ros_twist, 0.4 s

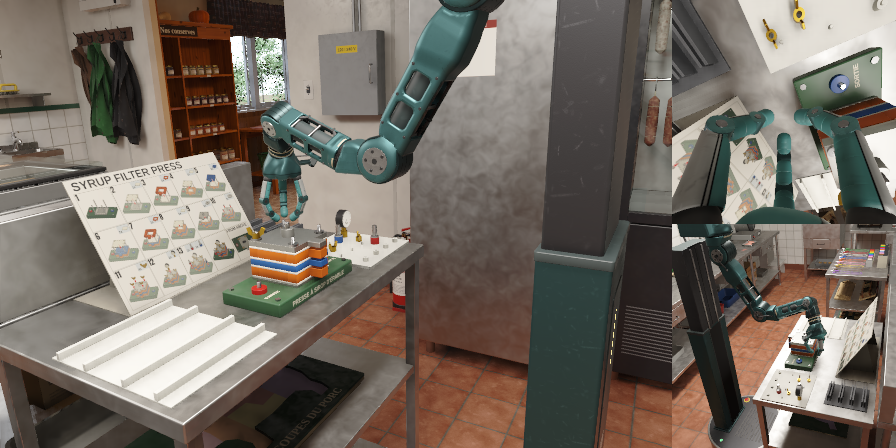R 551 -44 119, 2 1 -100, -64 77 -1, 28, tips 0 -22 152, 20 11 152, -19 11 152. Base. Camera -231 902 435, 53 -80 -27, -84 -54 -4

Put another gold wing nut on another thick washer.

twist: {linear: {x: -0.116, y: -0.210, z: -0.127}, angular: {x: -0.02, y: 0.07, z: -0.18}}
gripper: {position: 0.032}
thumb: {thumb_x: 0.000, thumb_y: 0.000, thumb_z: 0.000}
index: {index_x: 0.000, index_y: 0.000, index_z: 0.000}
middle: {middle_x: 0.000, middle_y: 0.000, middle_z: 0.000}
cmd_vel: {linear: {x: 0.000, y: 0.000}, angular: {z: 0.000}}
